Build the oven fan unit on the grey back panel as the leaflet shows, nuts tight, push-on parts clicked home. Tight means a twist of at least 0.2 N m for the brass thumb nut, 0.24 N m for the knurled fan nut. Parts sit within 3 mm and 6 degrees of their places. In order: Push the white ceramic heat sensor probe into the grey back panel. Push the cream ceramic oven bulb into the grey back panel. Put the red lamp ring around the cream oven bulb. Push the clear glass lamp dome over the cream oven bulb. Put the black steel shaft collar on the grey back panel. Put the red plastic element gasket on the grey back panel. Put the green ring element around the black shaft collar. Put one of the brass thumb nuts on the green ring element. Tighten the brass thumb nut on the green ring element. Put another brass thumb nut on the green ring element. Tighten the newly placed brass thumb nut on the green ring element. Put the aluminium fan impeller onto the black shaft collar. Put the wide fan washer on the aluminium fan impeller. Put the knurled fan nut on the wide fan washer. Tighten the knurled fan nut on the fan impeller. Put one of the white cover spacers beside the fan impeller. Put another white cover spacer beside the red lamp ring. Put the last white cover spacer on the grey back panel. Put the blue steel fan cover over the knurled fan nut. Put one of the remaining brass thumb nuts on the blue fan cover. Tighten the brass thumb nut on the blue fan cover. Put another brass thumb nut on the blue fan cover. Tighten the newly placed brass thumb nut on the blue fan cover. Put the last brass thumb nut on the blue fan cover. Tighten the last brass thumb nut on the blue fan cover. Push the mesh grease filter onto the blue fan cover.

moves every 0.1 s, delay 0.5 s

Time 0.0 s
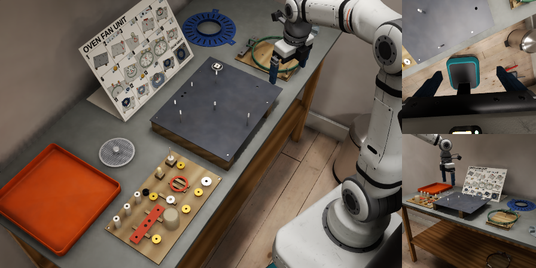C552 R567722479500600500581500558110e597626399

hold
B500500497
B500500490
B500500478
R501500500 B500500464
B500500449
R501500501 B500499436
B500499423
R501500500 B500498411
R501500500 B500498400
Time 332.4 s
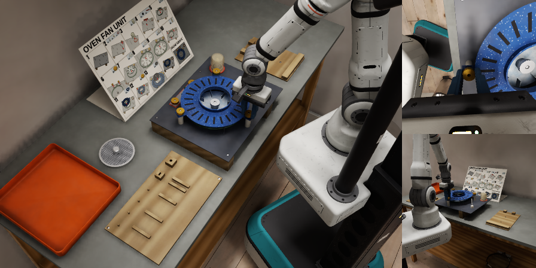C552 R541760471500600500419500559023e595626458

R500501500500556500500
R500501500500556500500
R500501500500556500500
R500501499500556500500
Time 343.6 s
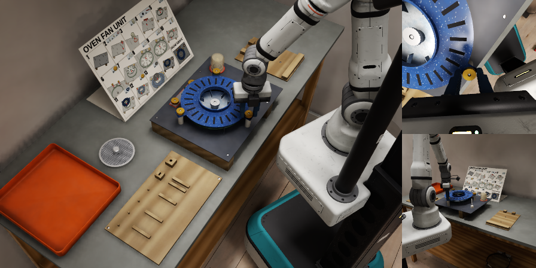C552 R541760471500600500596500527031e595626458

R500500500500439500500
R500500500501439500500
R500500500501440500500
R500500500500440500500
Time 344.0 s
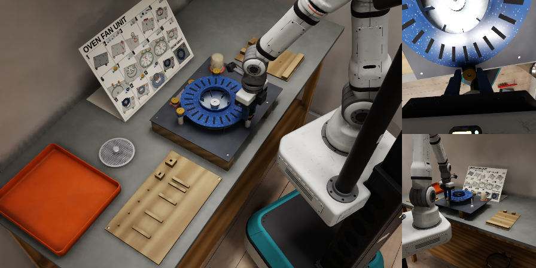C552 R541760471500600500545500589031e595626458

R500500500500440500500
R500500500500440500500
R501499500500439500500
R501500500500439500500
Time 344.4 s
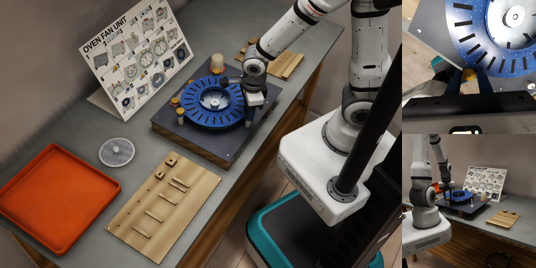C552 R541760471500600500464500593031e595626458

R500500500500440500500
R500500500500440500500
R500499500500443500500
R500500500500463500500
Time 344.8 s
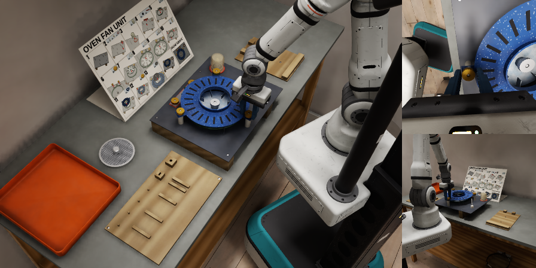C552 R541760471500600500404500526031e595626458

R500500500500484500500
hold
hold
hold
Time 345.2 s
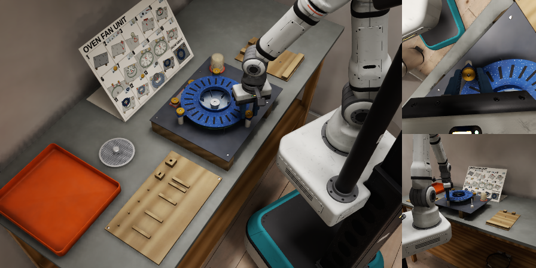C552 R541760471500600500411500455031e595626458

hold
hold
R500500500
hold
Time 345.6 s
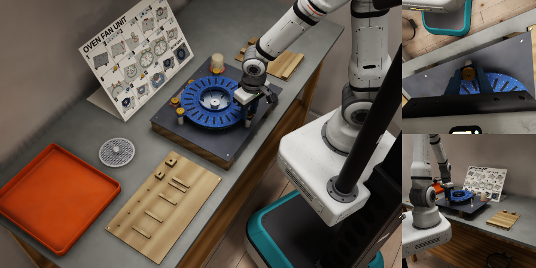C552 R541760471500600500423500436031e595626458

hold
R500500500500501500469
R500500500500505500500
R500500500500524500500
R499500500500545500500
R499500500500558500500
R499500500500560500500
R499500500500561500500
R499500500500561500500
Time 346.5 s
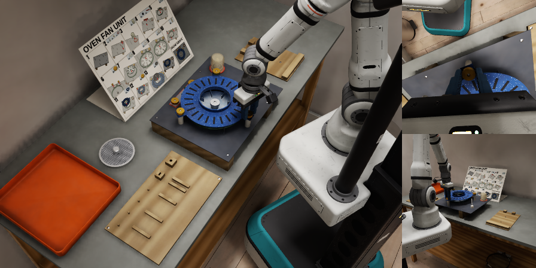C552 R541760471500600500416500446025e595626458

R499500500500561500500
R499500500500560500500
R499500500500560500500
R499500500500561500500
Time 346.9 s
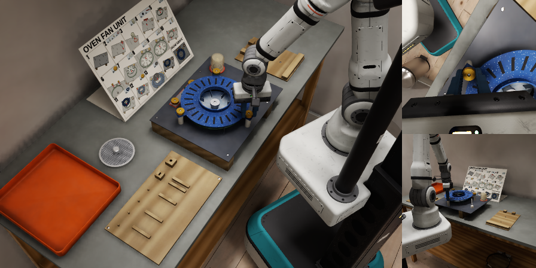C552 R541760471500600500401500513024e595626458

R500500500500561500500
R500500500500560500500
R500500500500560500500
R500500500500561500500
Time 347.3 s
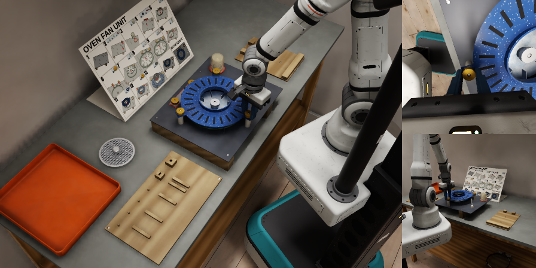C552 R541760471500600500443500582024e595626458

R500500500500561500500
R500500500500560500500
R499500500500560500500
R499500500500560500500
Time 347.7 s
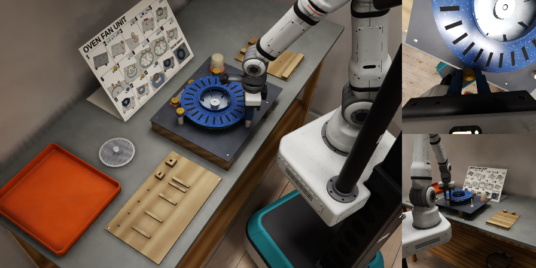C552 R541760471500600500522500597024e595626458

R499500500500561500500
R499500500500561500500
R499500500500561500500
R499500500500560500500
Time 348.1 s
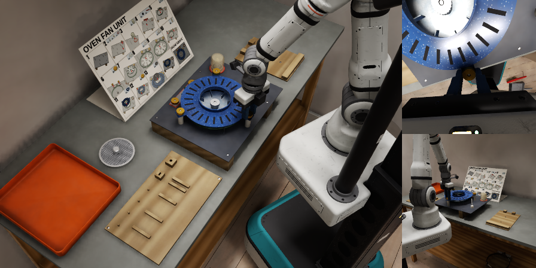C552 R541760471500600500592500539024e595626458

R499500500500560500500
R499499500500560500500
R499499500500561500500
R499499500500557500500
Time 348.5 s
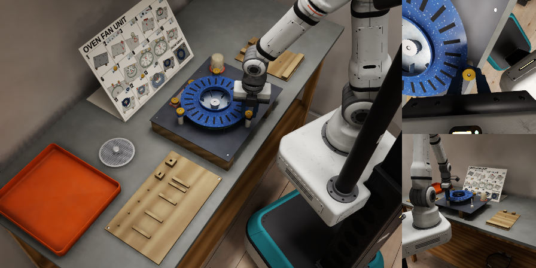C552 R541760471500600500591500458024e595626458

R499499500500537500500
R499499500500516500500
hold
hold
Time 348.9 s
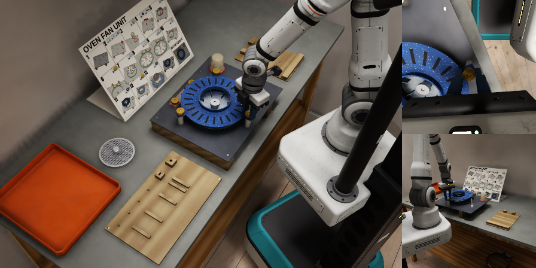C552 R541760471500600500530500405024e595626458

R499499500500499501510
R499499500500495501507
R499499500500476500500
R500499500500457500500
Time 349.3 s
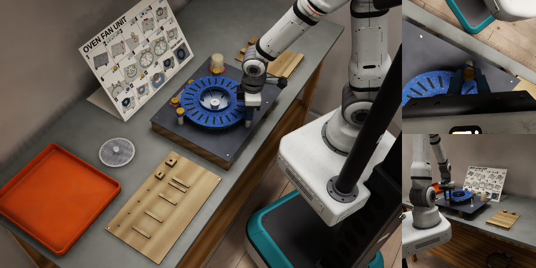C552 R541760471500600500497500400024e594626458

R501500500500445500500
R501500500500443500500
R500500500500442500500
R500500500500443500500
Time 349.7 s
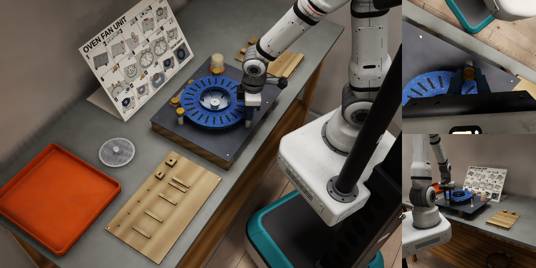C552 R541760471500600500501500400030e595626458

R500500500500443500500
R500500500500443500500
R500500500500442500500
R500500500500443500500
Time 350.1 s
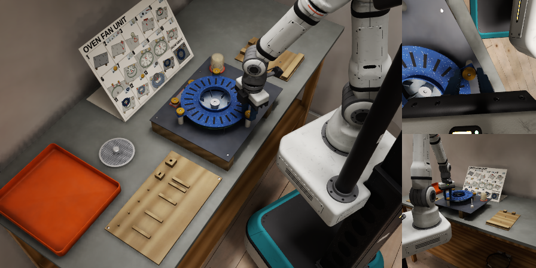C552 R541760471500600500568500427031e595626458

R500500500500443499500
R500500500500443499500
R500500500500442500500
R500500500500443500500
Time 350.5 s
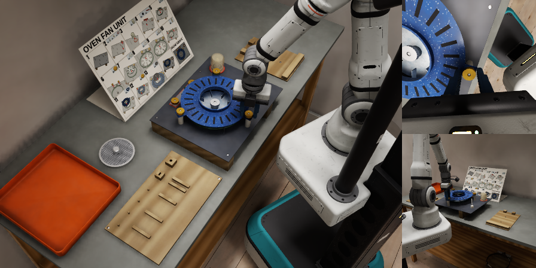C552 R541760471500600500600500508031e595626458

R500499500500443500500
R500500500500443500500
R500500500500442500500
R500500500500443500500
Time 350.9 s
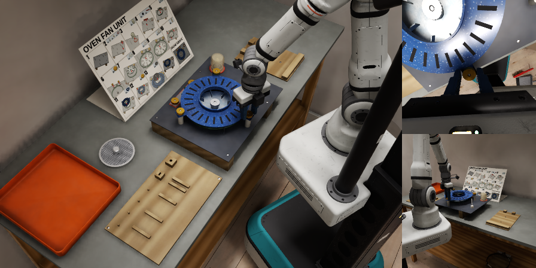C552 R541760471500600500572500569031e594626458

R500500500500443500500
R500500500500443500500
R500500500500442500500
R500499500500442500500
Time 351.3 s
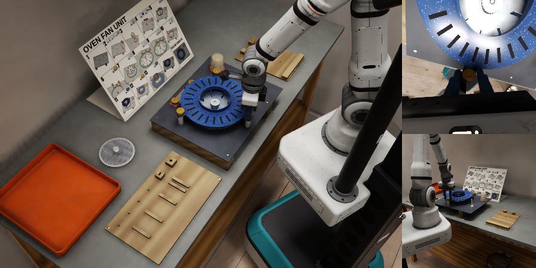C552 R541760471500600500501500600031e595626458

R500499500500443500500
R500500500500443500500
R500500500500443500500
R500500500500443500500
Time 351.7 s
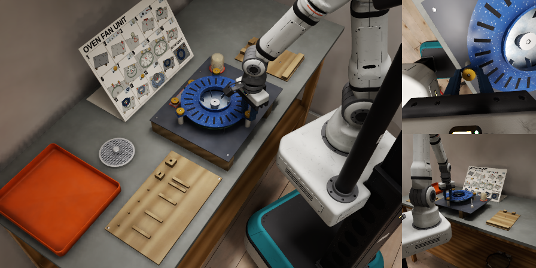C552 R541760471500600500423500564031e594626458

R500499500500443500500
R500500500500446500500
R500500500500464500500
hold
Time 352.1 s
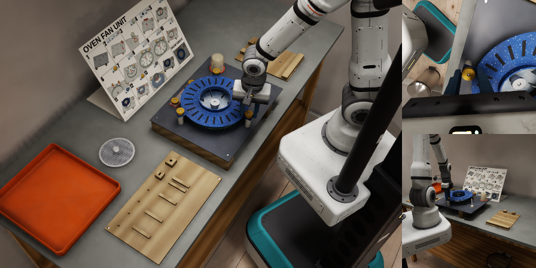C552 R541760471500600500401500490031e594626458

hold
hold
R500500500500501500469
R500500500500505500500
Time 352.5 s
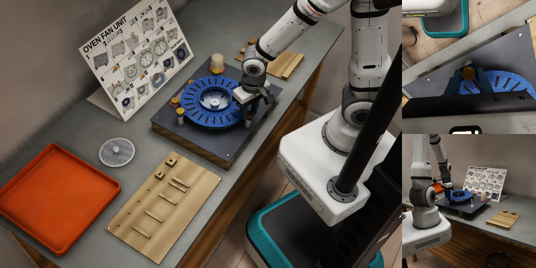C552 R541760471500600500430500429031e594626458

R500500500500522500500
R500500500500541501500
R500500499500553501500
R500500499500556500500
R500500499500556500500
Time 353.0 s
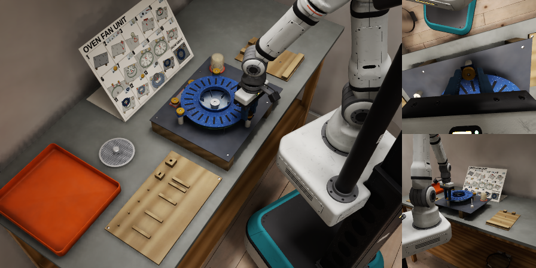C552 R541760471500600500431500428030e594626458

R500500499500556500500
R499500499500556500500
R499500499499556500500
R499500499500556500500
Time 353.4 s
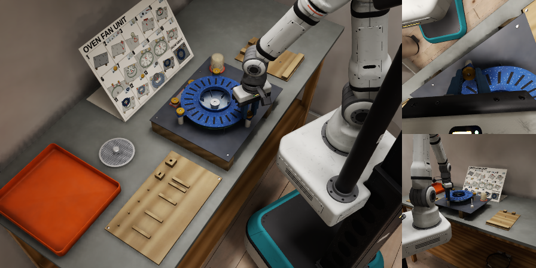C552 R541760471500600500401500485024e595626458

R499500499500556500500
R499500500500555500500
R500499500500555501500
R500499500500556501500
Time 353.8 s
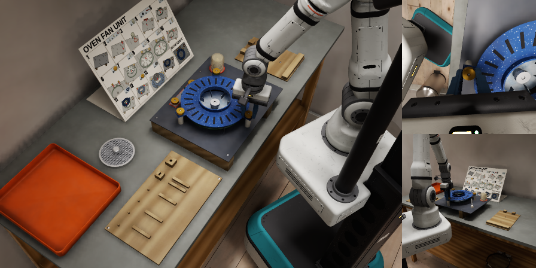C552 R541760471500600500414500550024e594626458

R501499500500556500500
R501499500500556500500
R501499499500556500500
R500499499500556500500
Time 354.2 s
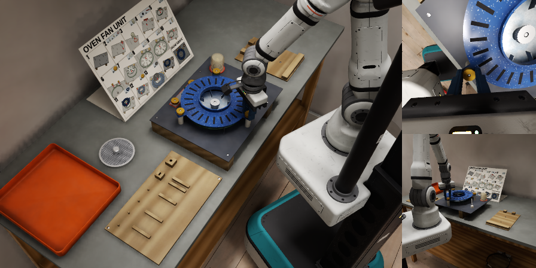C552 R541760471500600500473500596023e594626458

R500499499500555500500
R500499499500555500500
R500499499500556500500
R500499499500556500500
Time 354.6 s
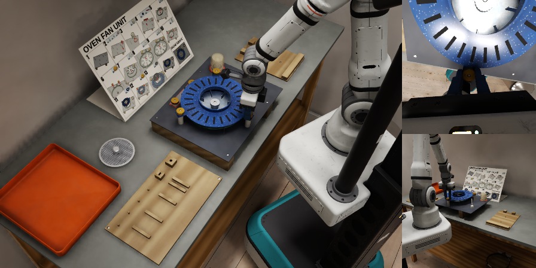C552 R541760471500600500556500583023e595626458

R500499499500556500500
R499499499500556501500
R499499499500553501500
R499499499500536501500
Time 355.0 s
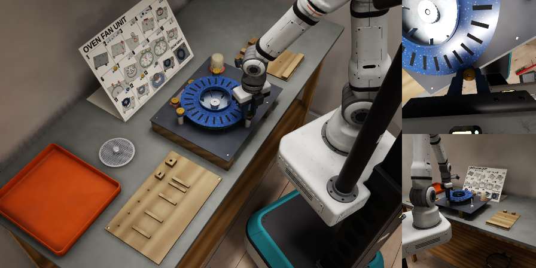C552 R541760471500600500598500521023e594626458

hold
R500499500500504500500
hold
hold
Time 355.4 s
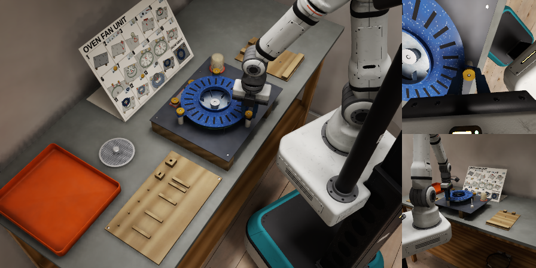C552 R541760471500600500590500457023e594626458

R500499500500509500500
R500499500500515500500
R500499500500513500500
hold
hold
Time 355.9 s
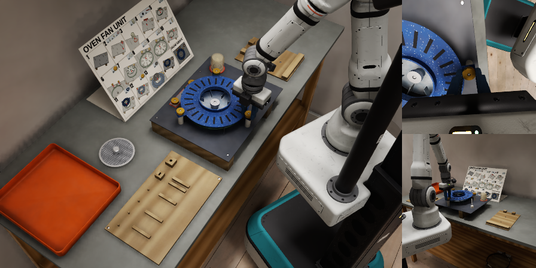C552 R541760471500600500579500438024e595626458

hold
R500499500500501500510
R500499500500501500509
hold
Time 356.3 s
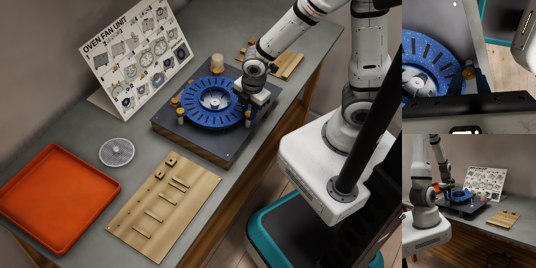C552 R541760471500600500570500428025e595626458

R500500500500500500500
hold
hold
hold
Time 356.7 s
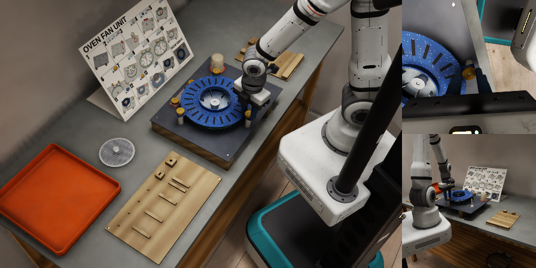C552 R541760471500600500569500428034e595626458

hold
R498491500
R493482499
R478477496
R462479493
R449485492
R444490491
R443495490
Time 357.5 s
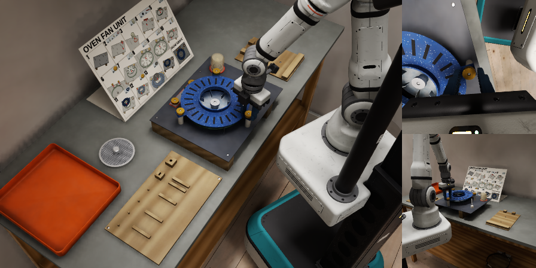C552 R540758471500600500569500428034e597626457

R442498490
R442502490
R441504490
R441506489
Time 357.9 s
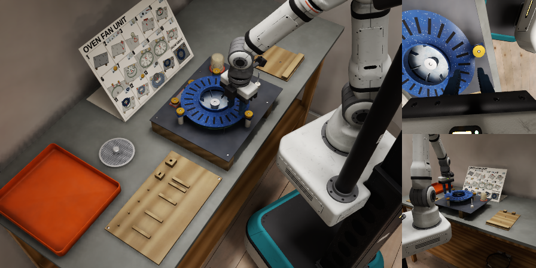C552 R522750468500600500569500428034e589628457

R442507490
R443510490
R443512490
R443514490
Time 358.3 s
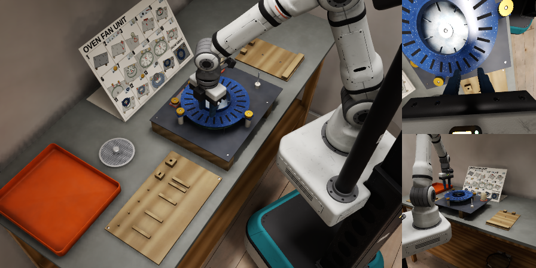C552 R502750465501600500569500428034e572635457

R444516490
R445519491
R446522491
R447526491
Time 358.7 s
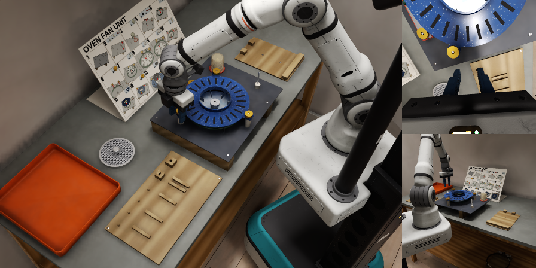C552 R478753461501600500569500428034e554647456

R450530492
R458532493
R466532495
R477526496
